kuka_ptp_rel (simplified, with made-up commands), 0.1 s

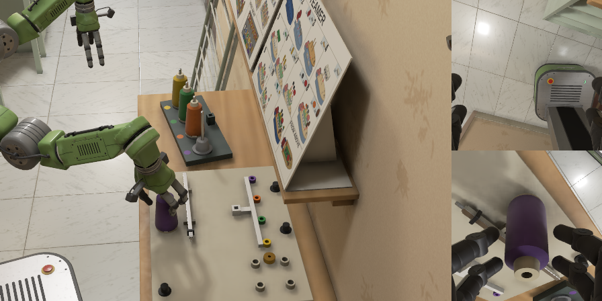R joints 42 -19 76 58 74 -142 -105, 438 -422 94, 25 17 -95, -57 82 0, 54, tips 18 -35 147, 18 35 147, -18 35 146, -18 -35 147. L joints 18 -33 96 54 70 -159 142, 427 308 127, 0 0 -100, 0 -100 0, 126, tips 18 74 147, 18 -74 147, -18 -74 147, -18 74 147. Torso joints 732. Base. Camera 123 -1537 1144, 31 73 -61, 92 -38 1

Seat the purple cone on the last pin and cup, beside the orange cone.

R: GRIP(54.4)
